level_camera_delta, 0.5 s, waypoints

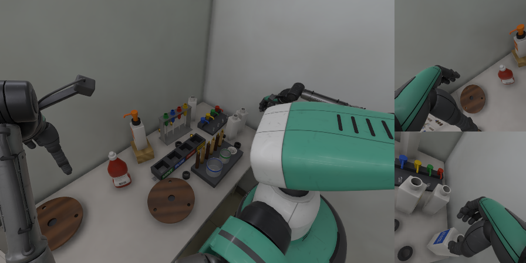R 412 585 786, 2 100 1, -32 0 95, 51, tips 15 13 125, 21 78 125, 4 79 125, -12 79 122, -28 79 109. L -288 328 254, 1 100 1, 74 0 -67, 96, tips 15 12 123, 21 -106 124, 4 -106 125, -13 -107 122, -28 -104 102. Base. Camera 800, 5 69 72, 100 -7 0

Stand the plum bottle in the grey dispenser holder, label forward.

R526499507504455493491t500503500i500498501m500496500r500497500l500499500 L500500500 B500500500
